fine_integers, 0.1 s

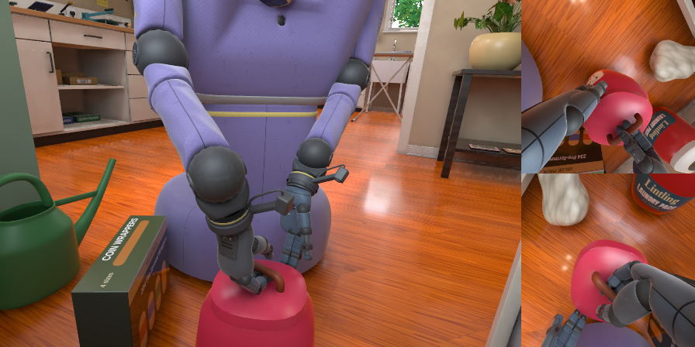R 508 -113 242, -52 68 -52, 32 -40 -86, 17, tips 16 27 106, 26 59 108, 7 59 108. L 474 -72 256, 60 -78 -18, 11 -15 98, 26, tips 51 -88 63, 26 -130 85, 7 -130 85. Camera 925 -277 537, -90 32 -30, 32 95 4
50848,-11323,24195,-20202,-6950,3852,1668,1649,2719,10579,2632,5946,10840,718,5947,10841,47375,-7155,25609,16855,5695,4769,2571,5121,-8821,6337,2632,-12951,8502,718,-12951,8501

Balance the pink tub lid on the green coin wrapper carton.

50851,-11325,24389,-19999,-6862,3944,174,1690,2681,10499,2632,4828,10493,718,4829,10493,47396,-7202,25590,16791,5675,4766,2523,5158,-8771,6366,2632,-12928,8422,718,-12958,8452
